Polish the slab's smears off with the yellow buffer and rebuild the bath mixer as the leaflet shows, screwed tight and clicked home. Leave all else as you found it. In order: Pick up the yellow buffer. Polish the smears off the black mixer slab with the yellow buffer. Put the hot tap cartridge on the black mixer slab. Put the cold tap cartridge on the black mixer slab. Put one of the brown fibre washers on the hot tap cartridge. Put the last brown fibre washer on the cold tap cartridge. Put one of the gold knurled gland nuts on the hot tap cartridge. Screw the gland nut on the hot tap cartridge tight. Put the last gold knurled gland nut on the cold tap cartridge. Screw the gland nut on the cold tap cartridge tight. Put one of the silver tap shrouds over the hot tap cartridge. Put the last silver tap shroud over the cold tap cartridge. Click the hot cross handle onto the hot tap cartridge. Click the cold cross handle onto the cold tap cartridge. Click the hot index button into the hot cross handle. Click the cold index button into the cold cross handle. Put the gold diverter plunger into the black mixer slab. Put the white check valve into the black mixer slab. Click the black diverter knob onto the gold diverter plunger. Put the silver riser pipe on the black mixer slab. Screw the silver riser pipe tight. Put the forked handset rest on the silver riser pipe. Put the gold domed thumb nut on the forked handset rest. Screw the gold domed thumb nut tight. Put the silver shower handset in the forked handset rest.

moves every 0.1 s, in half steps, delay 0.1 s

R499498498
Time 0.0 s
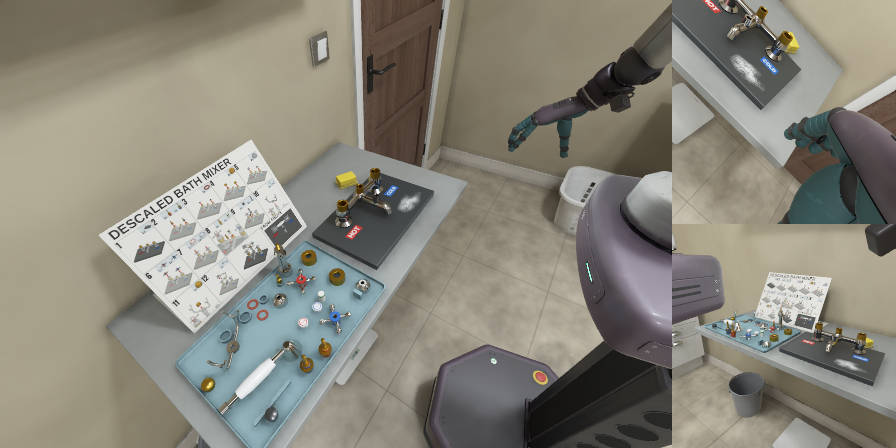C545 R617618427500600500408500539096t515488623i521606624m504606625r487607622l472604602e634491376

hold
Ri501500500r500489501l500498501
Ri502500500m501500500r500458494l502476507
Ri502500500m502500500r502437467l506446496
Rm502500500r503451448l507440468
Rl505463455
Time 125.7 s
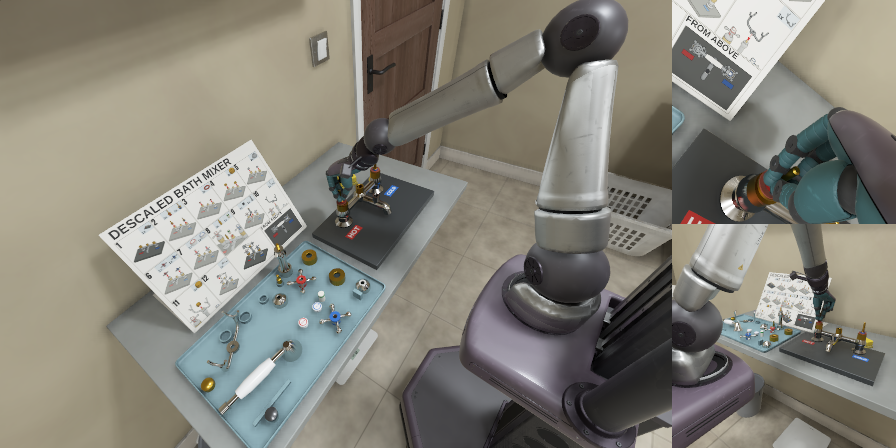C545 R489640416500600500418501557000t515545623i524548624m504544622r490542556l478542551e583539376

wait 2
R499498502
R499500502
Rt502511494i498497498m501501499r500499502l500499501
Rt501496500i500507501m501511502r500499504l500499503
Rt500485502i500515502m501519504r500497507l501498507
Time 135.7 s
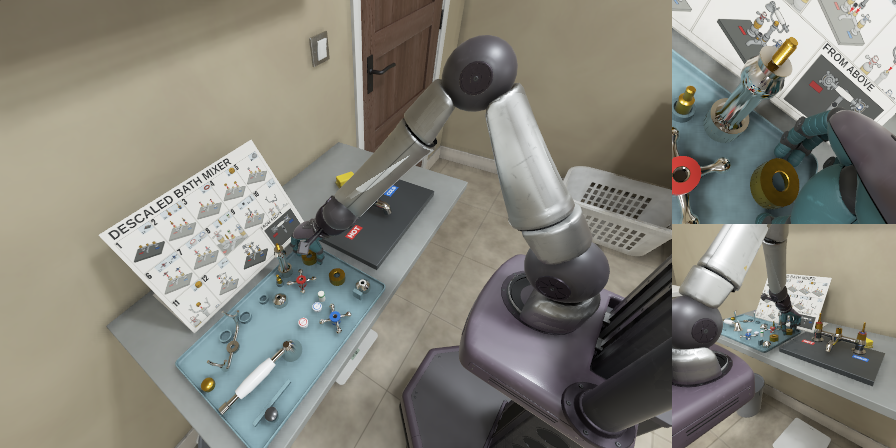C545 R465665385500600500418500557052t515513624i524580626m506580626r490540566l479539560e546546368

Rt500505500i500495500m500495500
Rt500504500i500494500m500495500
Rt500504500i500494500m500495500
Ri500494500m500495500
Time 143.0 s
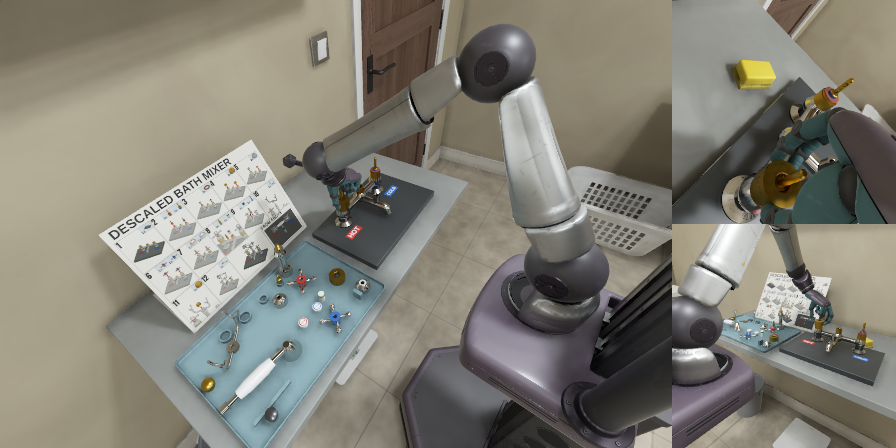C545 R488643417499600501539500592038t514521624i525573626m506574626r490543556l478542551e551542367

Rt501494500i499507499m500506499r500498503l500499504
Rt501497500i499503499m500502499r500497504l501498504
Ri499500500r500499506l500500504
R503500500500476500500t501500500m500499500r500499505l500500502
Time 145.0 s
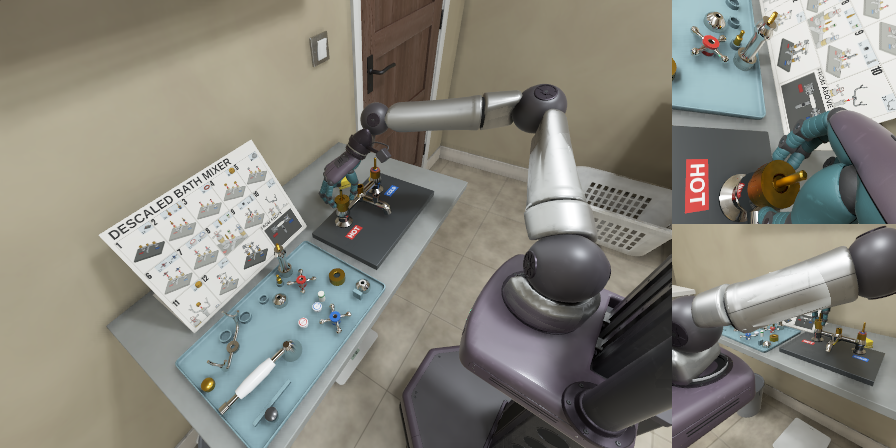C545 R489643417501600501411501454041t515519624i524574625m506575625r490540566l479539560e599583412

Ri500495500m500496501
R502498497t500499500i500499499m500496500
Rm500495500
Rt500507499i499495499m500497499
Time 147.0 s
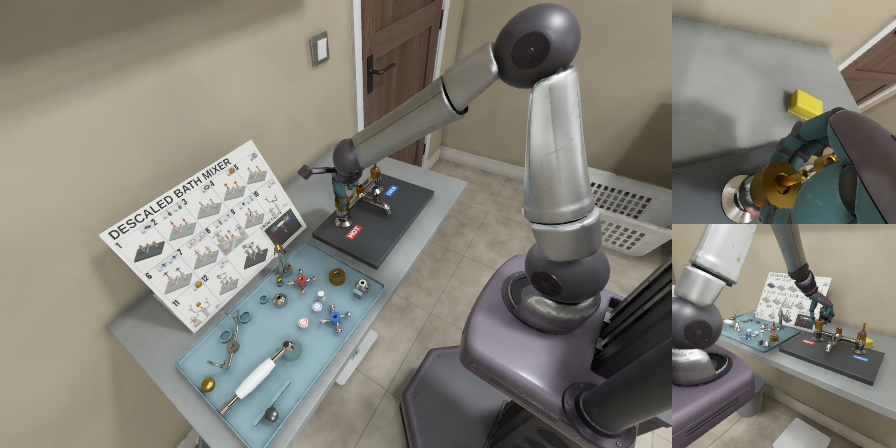C545 R489644417499600499495501600034t515521624i524569625m506571625r490542557l478541551e562537366

R501498496501580498500t500501500i501500500m500501500r500499501l500499501
Rt500498500i501502500m500502500
R501498496t501496500i500504500m500504500
Rt501493500i499508500m500506500r500499502l500500502
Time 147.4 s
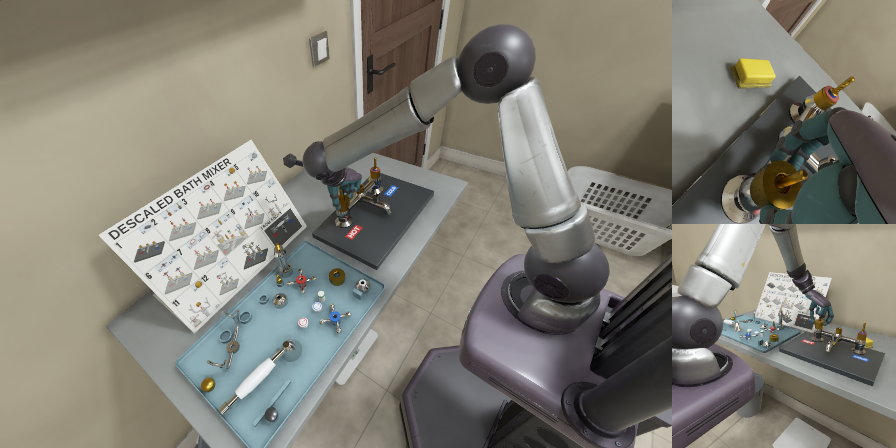C545 R489644417499600500539500592038t514520624i525572626m506574625r490541557l478541552e551543367

Rt501495500i499508500m500507500r500498503
Rt500498500i499504500m501503500r500499506l501498503
Rm501500500l501498503
R503498500500474500500i500499500l501499503
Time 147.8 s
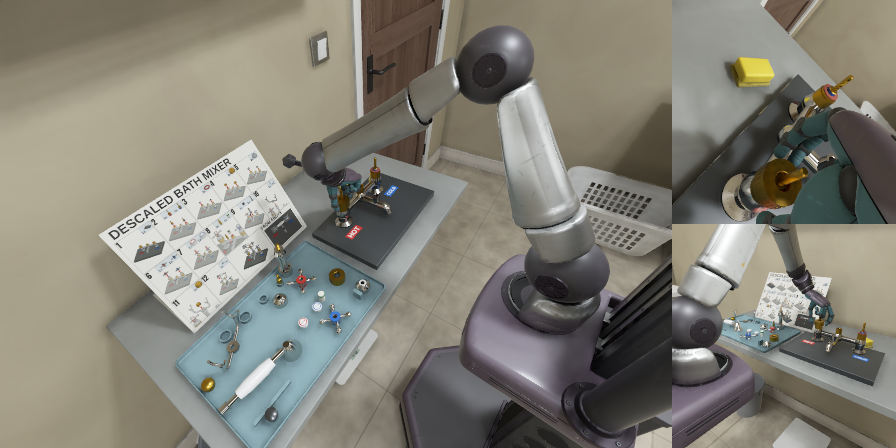C545 R488644416500600500540500592050t515515624i524579626m506580625r490539562l478539555e551543367

R502500501500426500500m500499500r500500502e551474494
R504500501500382500500r500500502l500500502
R506500499500358500500l500500502
R505498496500358500500r500501501e594476510
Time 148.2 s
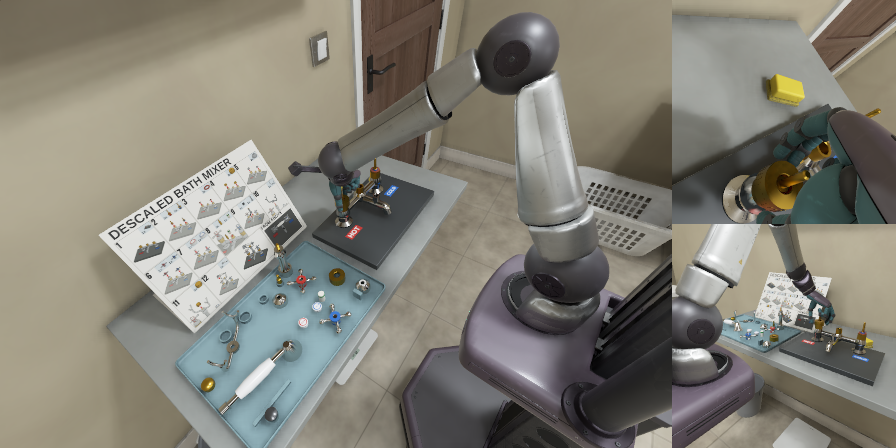C545 R488644417500600500497500600049t515515624i524579626m506579625r490539565l479539558e557540366

R504498495500372500500l500500501
R503498500502388501500
R502498501502396501500e606540598
R503498502500400503500
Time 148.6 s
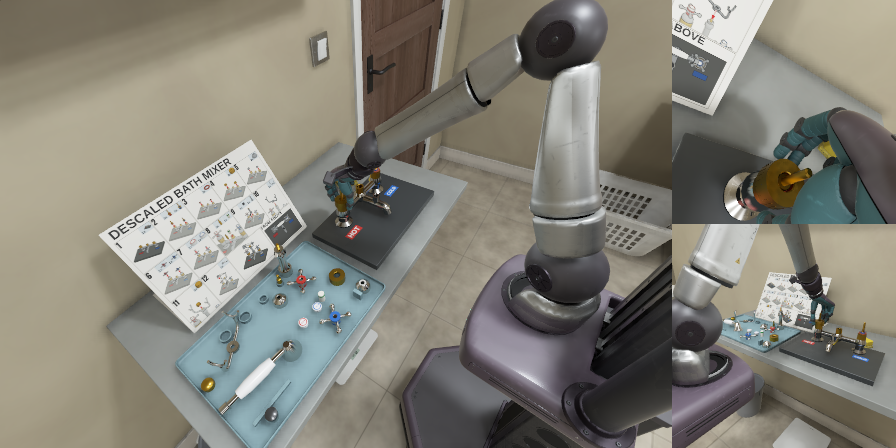C545 R489644416502600500431502572049t515515624i524579626m506579625r490540566l478539559e572537370

R502494504499402504500
R502492504499400504500
R502490504499394504500
R502492504499386504500t500502500i500497500m500498500e569700632
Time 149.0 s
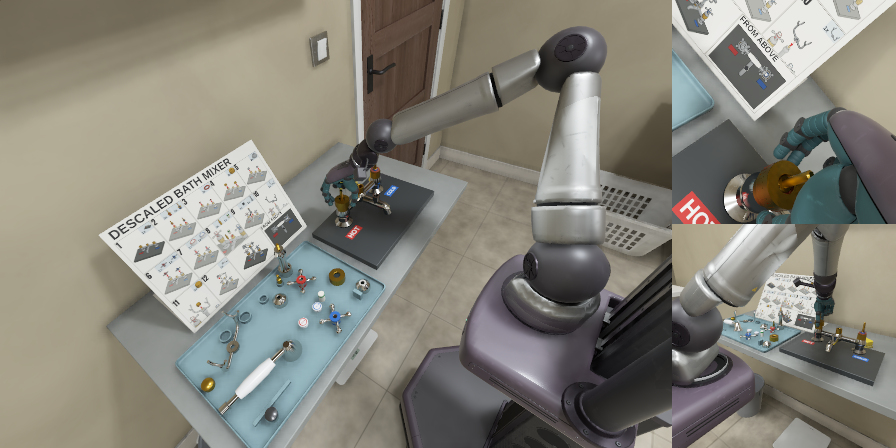C545 R489645416502600500403501522049t515515624i524578626m506579625r490540566l478539559e592552393

R502494504499376502500t500505500i500494500m500495500e518694608
R503498502499364502500
R503500500499388502500t500504500i500494500m500495500
R502500497499430502500t500504500i500497500m500495500
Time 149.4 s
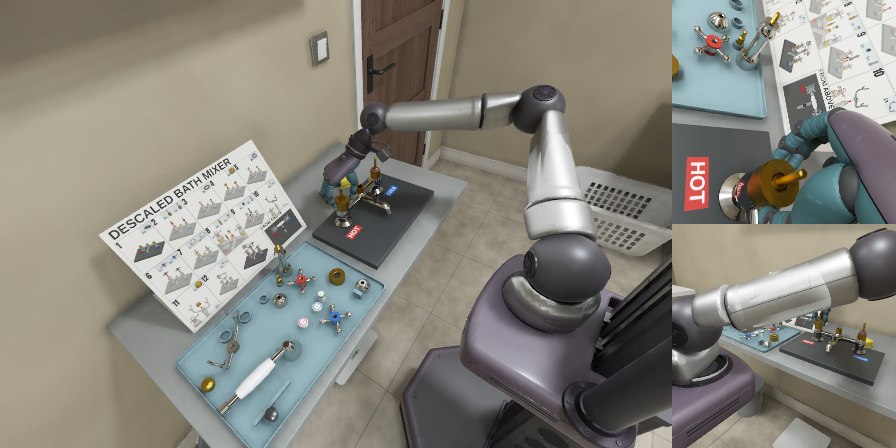C545 R489644417500600501412501452040t515519624i524574626m506574625r490540566l478539559e598584413

Rt500504500i500499499m500495500
Rt500506499i499495499m500497499
Rt501516496i499489497m500492497r500500497l501501498
Rt502526492i498484496m500487495
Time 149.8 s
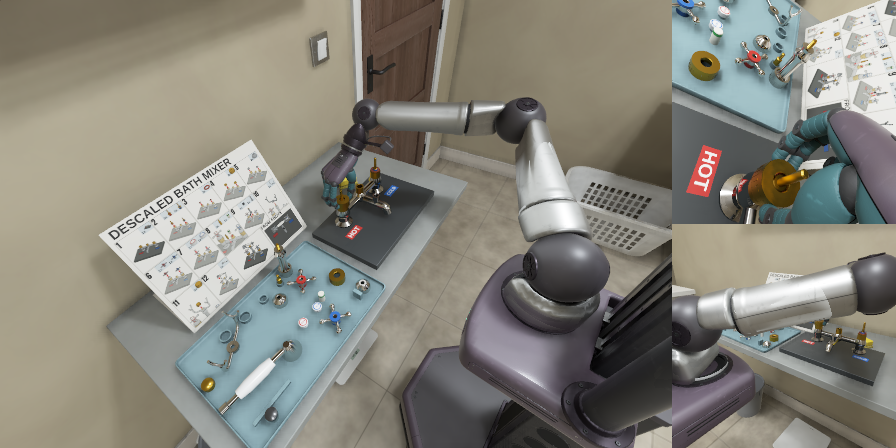C545 R489644417500600500424500435036t515521624i524572625m506572626r490540566l478539559e593591416

R500498497500516500500t503527492i498484496m500486495r500500497l501500497
R500498497500560500500t503526492r500500497l500500498e539456482
R500498497500602500500r500500497l500500498
R502498497500624500500i498486497r500500497l500500498
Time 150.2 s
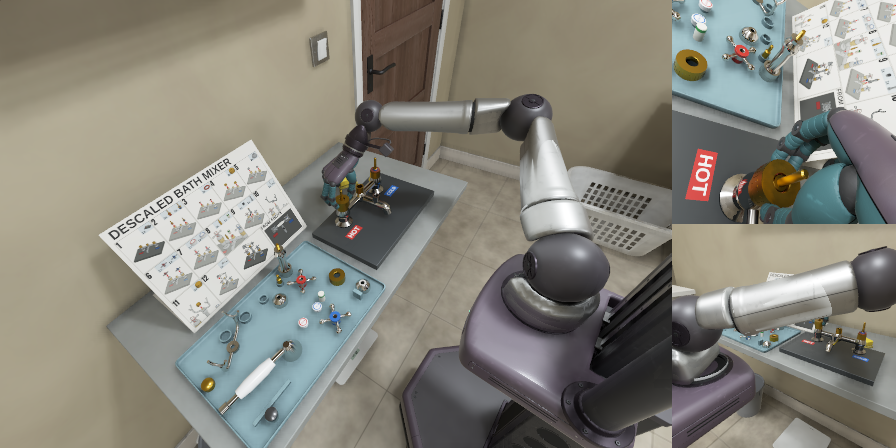C545 R489644417500600500413500450034t514522624i524571625m506571625r490540562l479540556e595589415

R501500496500624500500r500500497l500501498e503326408
R501500496500618503500
R501502496502610501500r500501498l500501498
R501502496502604501500e377336339
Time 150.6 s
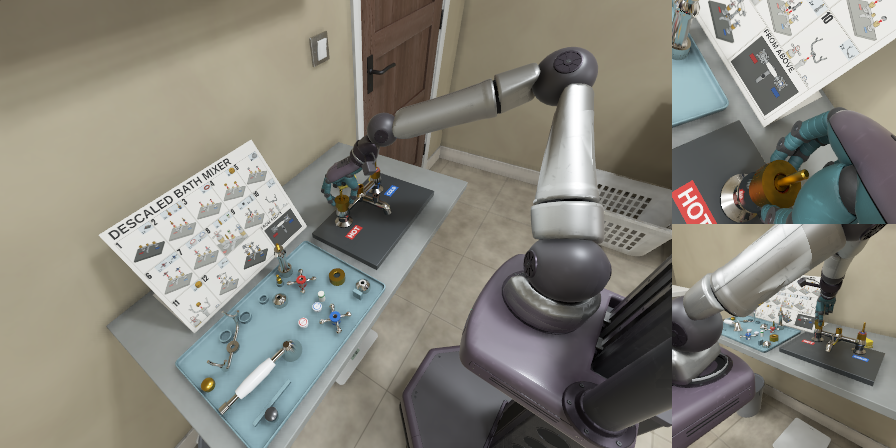C545 R489644417501600500402501519034t513522624i525570625m506571625r490540559l479541553e598563401

R501500496500602500500
R502498497502600501500t507527492m499488496r499501499l500501499
R502498497502600501500e390450384
R501498498502610501500
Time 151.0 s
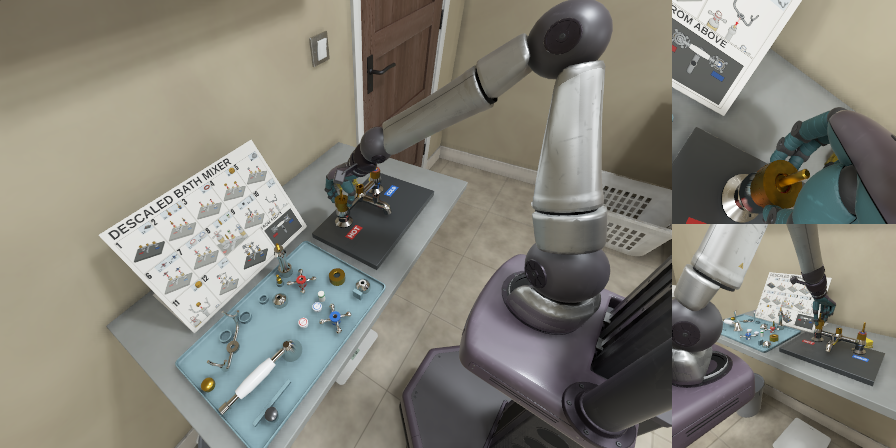C545 R489644417501600499429501570033t512522624i525570625m506571625r490541557l478541552e577539375

R500498497502626501500t507526492i497486496r500501499l500500499
R498498499503642500500e403522485
R498498499501650498500
R498498496502626497500t503514497i499493498m500494498
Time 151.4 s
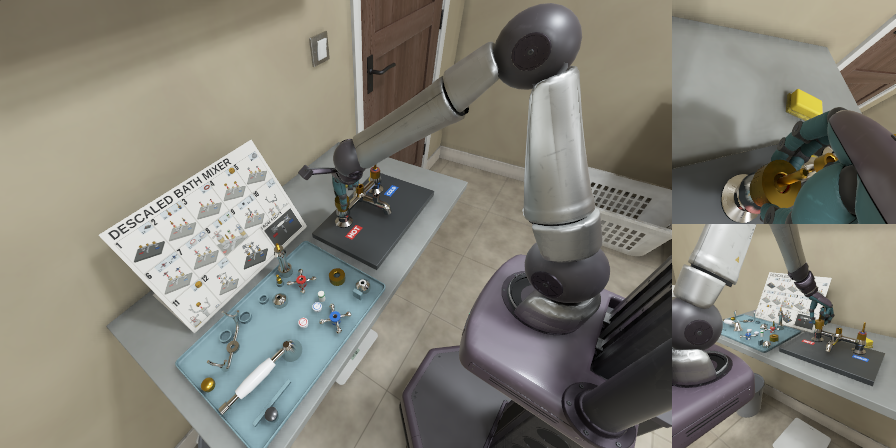C545 R489644417499600499495501600034t514522624i524570625m505571625r490542556l478542551e562537365

R498498496502580497500t500501500i501500500m500501500l500500501
Rt500498500i501502500m500503500
Rt501496500i500504500m500504500
R502498497498502499500t501493500i500507500m500506500r500499502l500500501
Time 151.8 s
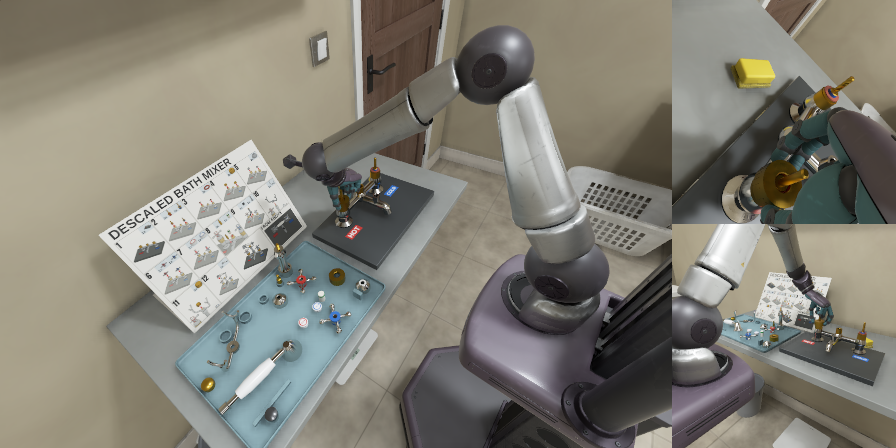C545 R488644417500600501539499592038t514520624i525573625m505574625r490542556l478542551e550543366

Rt501495500i499507500m501506500r500497504l501498505
Ri499503500m501503500r500498506l501499504
Rm501500500r500499504
R502500501500474500500l501499503
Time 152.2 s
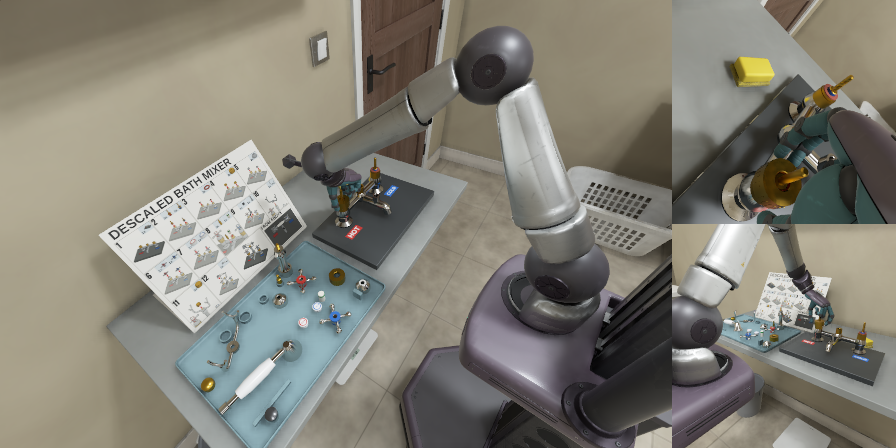C545 R489644416500600500540500592049t515515624i524579625m506580625r490540561l478540556e550543367

R502500501500426500500r500500502
R503500500500382500500r500500502l500499503e580462491
R505498496500358500500r500500502
R505498496500358500500r500500502l500500501
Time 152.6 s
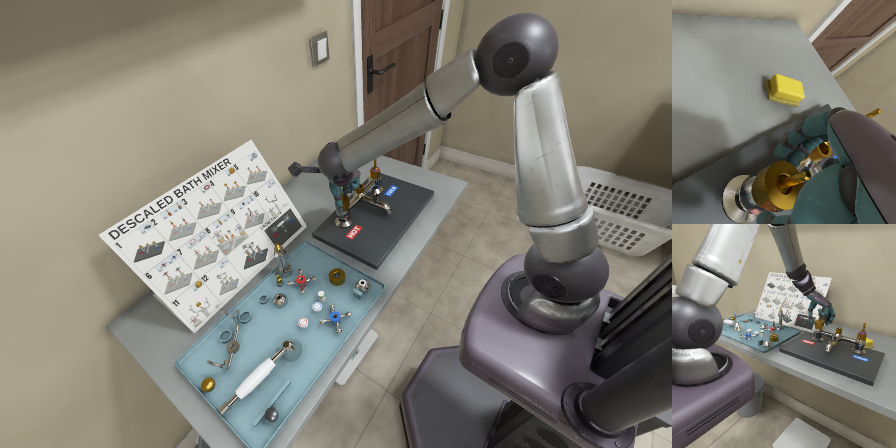C545 R488644417500600500497500600049t515515624i523579625m506579625r490540564l478539559e556539365

R504498498500372500500
R503498500500386503500e591512563
R503500500500396503500
R502498501500400503500e629574638
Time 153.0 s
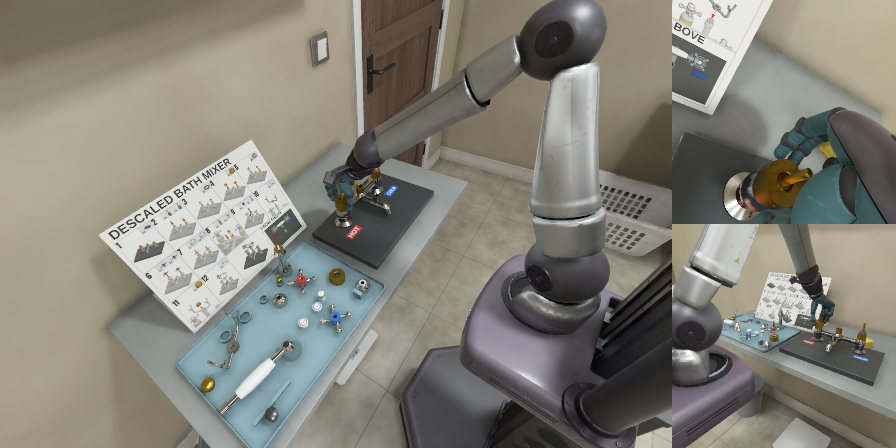C545 R489645416502600499431502572049t515515624i523579625m506579625r490540565l478539559e571537369

R500494503500402503500
R500492503499400504500
R502490504499394504500
R502492504499388504500t500502500i500498500m500498500
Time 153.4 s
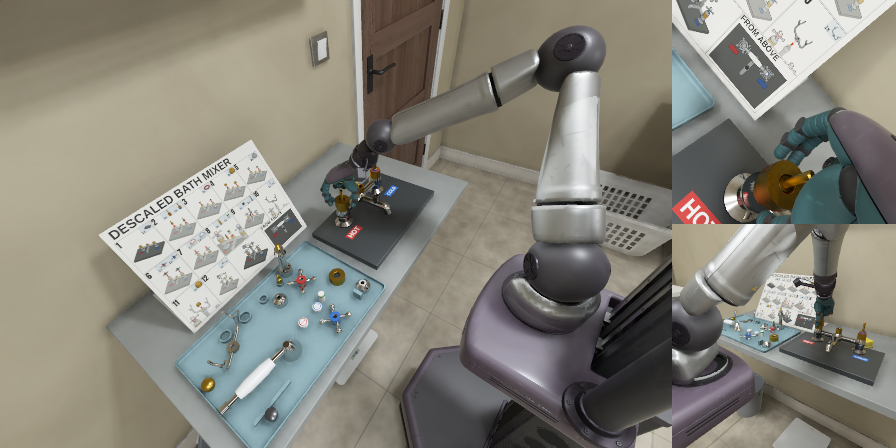C545 R489645416502600500403502522049t515515624i523579625m506579625r490540565l478539559e592552393

R502494504499376502500t500505500i500495500m500495500e519696606
R502496501499364502500
R501498498499386502500t500504500i500495500m500495500
R502500497499430502500t500504500i500495500m500496500
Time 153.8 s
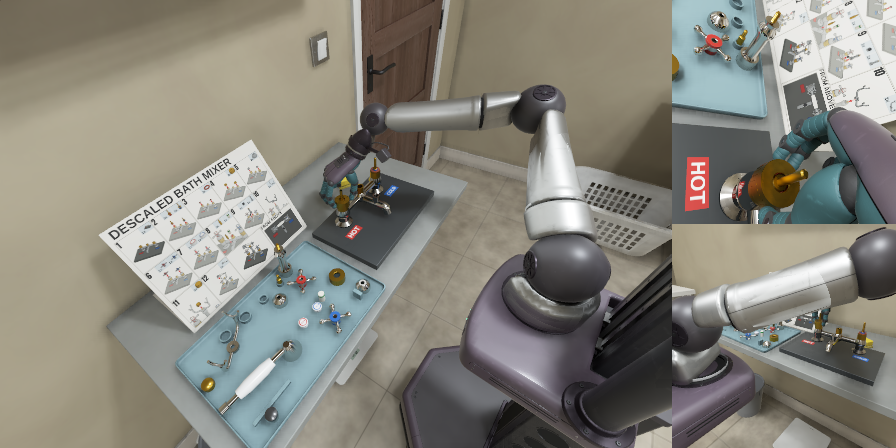C545 R489644417501600501412501452040t515519624i523574625m506574625r490540565l478539559e598584412

Ri500499500m500496500
Rt500500501i500499500m500499500
Rt501511498i499493498m500495498r500501499l500500499
Rt502521494i499488497m500490496r500500497l501500497
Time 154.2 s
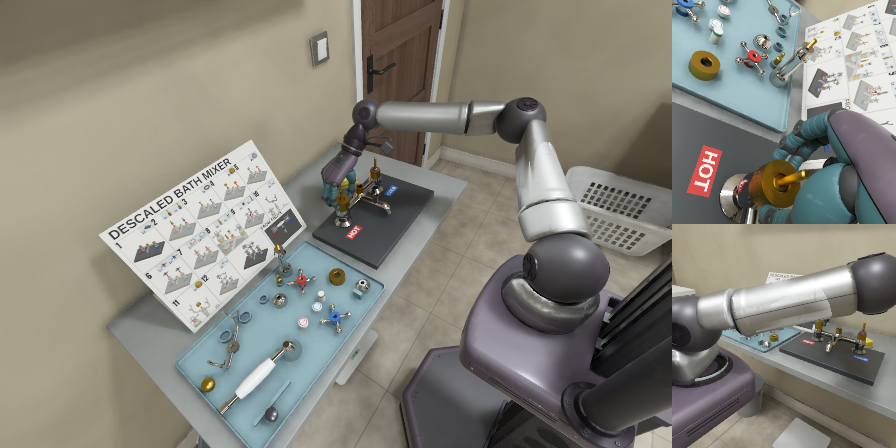C545 R489644417500600500424500435038t515520625i524573626m506572625r490540565l478539559e593591415

R501500498500514500500t503527491i499485496m500486495
R501498498500560500500r500500497l501501497
R500498497500602500500t502527493i498485497m500486496r500500497e555404459
R501498496500624500500l500500498
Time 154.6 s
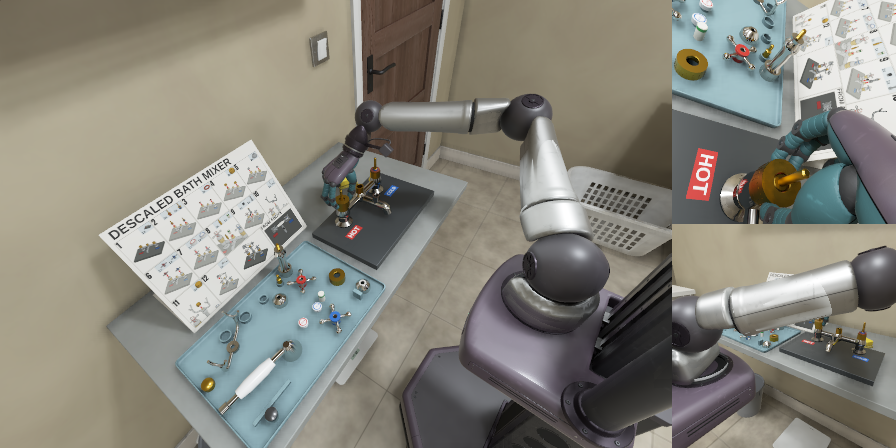C545 R489644417501600500413501450034t515523624i525571625m506571625r490540562l479540556e595589415

R501498496500624503500t503527492r500500497l500500498
R501500496500616503500e455314382
R501502496502608501500r500501497l500501498
R501502496500604500500
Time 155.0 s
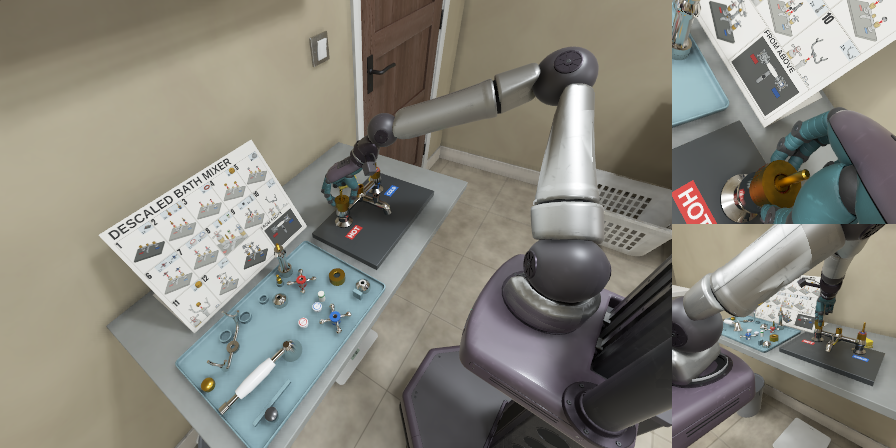C545 R489644417501600500402501518033t514522624i524570625m506571625r490540559l479540553e598563401

R502500497500600500500e364372339
R502500497502598501500t507528491r500501499l500501499
R502498497502596501500e390448384
R501498498502604501500
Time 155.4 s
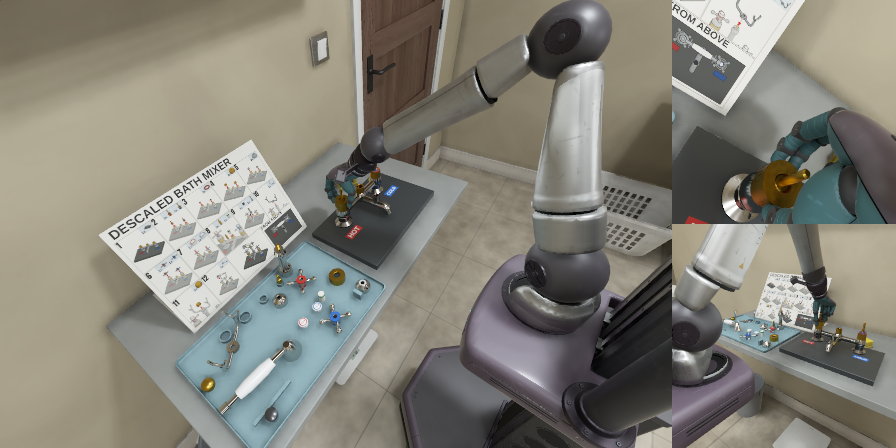C545 R489644417501600499428501569033t513522624i524570625m506571625r490541557l478541552e577539376

R500498497502622501500t506527492r499501499l500500499e410500453
R498498499503638500500
R498498499503648500500
R498498496501634498500t503517496i498491498m500492497
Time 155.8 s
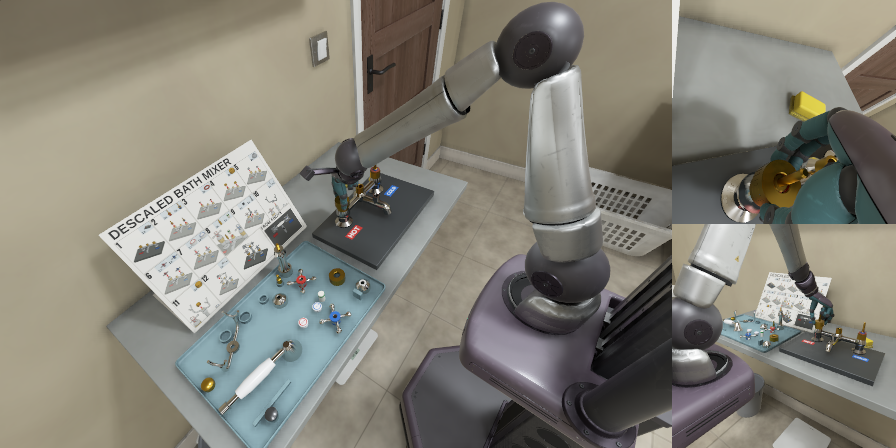C545 R489644417499600499490501600034t515522624i524570625m506571625r490542556l478542551e562537365

R498498496501590498500t501503500i500499500m500499500
Rt500499500i500502500m500502500
Rt501497500i500504500m500504500
Rt501493500i500507500m500507500r500499502l500500501
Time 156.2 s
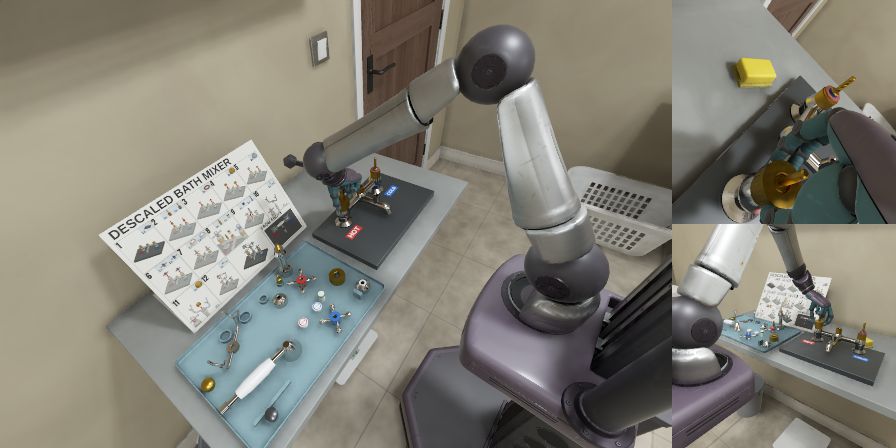C545 R489644417499600500539500592038t514521624i525573626m506573625r490542556l478542551e550542366

Ri499507500m500507500r500499504l500499503
Rt500496500i499504500m500503500
Rt500499500i500501500r500499506l501498505
R503498500500482500500i500499500l501500503e515496504
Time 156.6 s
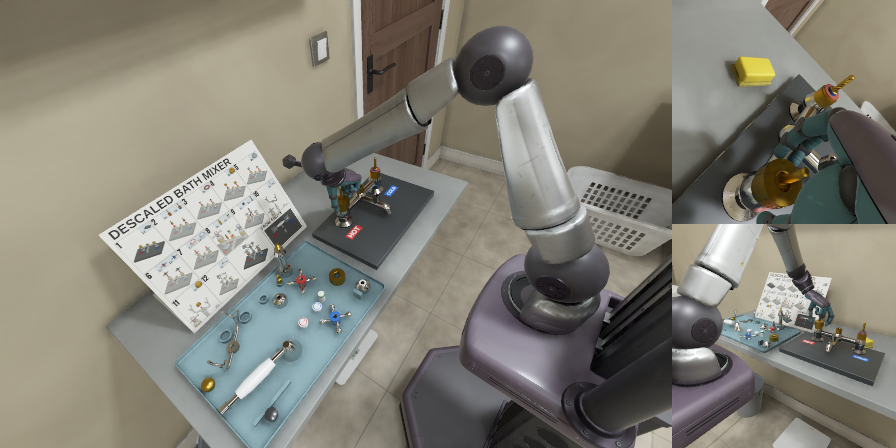C545 R488644416500600500539500592050t515515624i524579626m506580625r490541560l478540554e550543366

R503500500500436500500t500501500m500499500r500500504l500501503
R504500501500390500500r500500502l500500502
R506498499500362500500r500500502
R504498498500356500500e595472508
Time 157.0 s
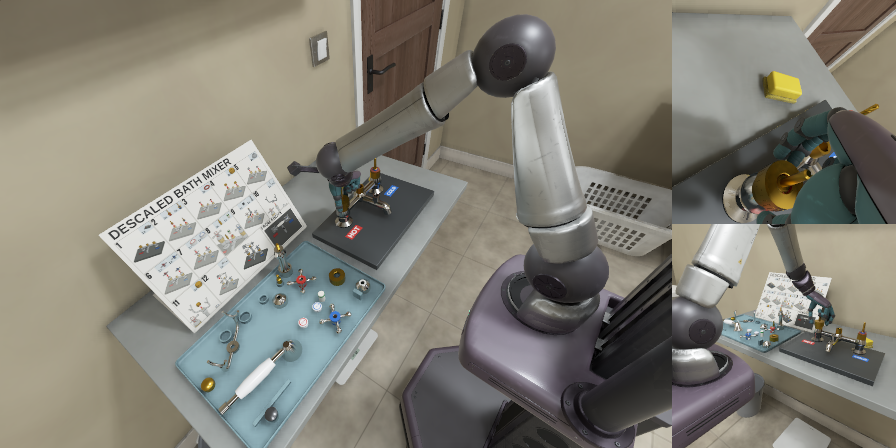C545 R488644417500600500501500600049t515515624i524579626m506579625r490540565l478540558e555540365

R504498498502370501500l501500501
R504498498502384501500l501500501
R503498500500396503500e603530592
R502498501500400503500l500499501
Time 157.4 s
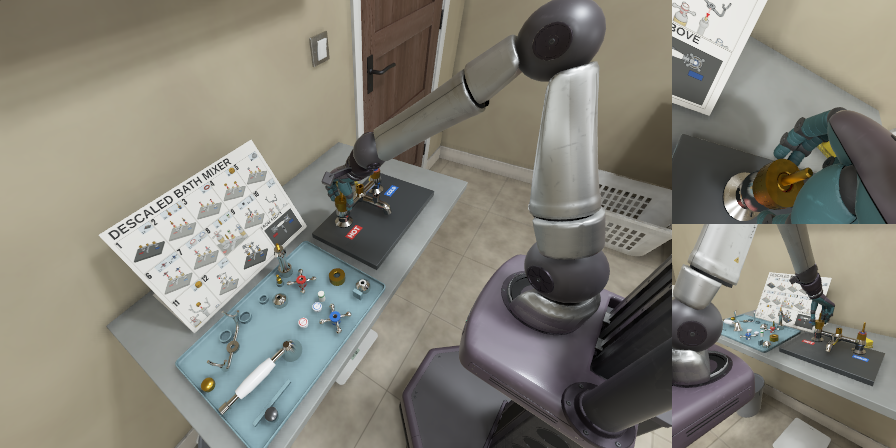C545 R489645416502600500433501574049t515515624i524579626m506579625r490540566l479540559e570537368

R502496504500402503500
R502492504500400503500e639646664
R502490504499394504500
R502490504498388503500
